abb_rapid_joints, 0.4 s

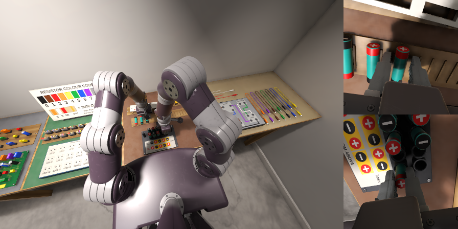R joints -32 18 26 121 -3 14 -57, 305 -42 66, 0 -1 -100, 100 1 0, 17. L joints -17 47 9 99 -1 26 18, 459 71 21, 0 1 -100, 1 -100 -1, 30. Torso joints 731. Base. Camera 10 -15 742, 51 -11 -85, -22 -98 0
T_ROB_R: MoveAbsJ [-31.7,18.0,26.5,121.3,-2.6,14.4,-56.5], vmax, fine, tool0;
T_ROB_R: g_MoveTo 17.2;
T_ROB_L: MoveAbsJ [-16.7,46.9,8.6,98.7,-0.5,26.1,17.9], vmax, fine, tool0;
T_ROB_L: g_MoveTo 30.3;
Set_torso [730.9];
Set_base [0.0,0.0,0.0];

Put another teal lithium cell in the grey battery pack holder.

T_ROB_R: MoveAbsJ [-31.7,18.0,26.4,121.3,-2.4,14.6,-56.6], vmax, fine, tool0;
T_ROB_R: g_MoveTo 32.2;
T_ROB_L: MoveAbsJ [-16.6,46.8,8.5,98.7,-0.5,26.1,17.9], vmax, fine, tool0;
T_ROB_L: g_MoveTo 14.3;
Set_base [-0.1,-0.2,0.0];
